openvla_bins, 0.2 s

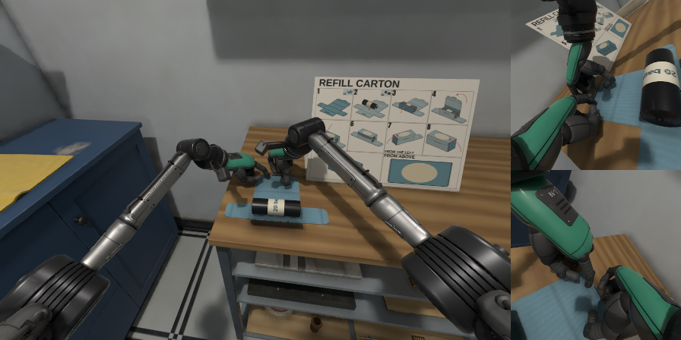R 71 27 657, 5 83 56, -36 -51 78, 24, tips 16 19 106, 17 72 106, 6 44 74, -10 40 66, -22 39 60. L -19 45 650, 17 71 68, -80 51 -33, 0, tips 33 -78 95, 30 -109 121, 6 -41 64, -10 -38 59, -22 -37 55. Base. Camera 427, -2 -79 -61

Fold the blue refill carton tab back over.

128 128 128 128 128 128 61 128 128 128 128 128 128 128 128 128 128 128 128 128 128 128 128 128 128 128 128 128 0 128 128 128 127 128 128 128 128 128 128 128 128 128 128 128 128 128 128
